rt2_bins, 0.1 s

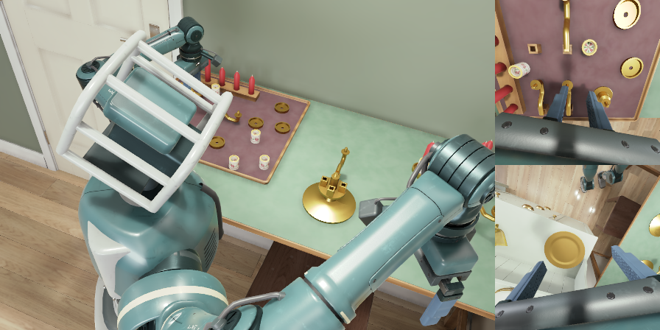R 372 -305 473, 0 0 -100, 0 100 0, 110. L 179 640 109, -1 1 -100, -73 -69 0, 32. Base. Camera 58 -603 1040, 17 68 -71, 98 -20 4

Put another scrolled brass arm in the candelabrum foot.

0 128 128 128 128 128 128 0 117 140 125 128 128 138 181 128 128 128
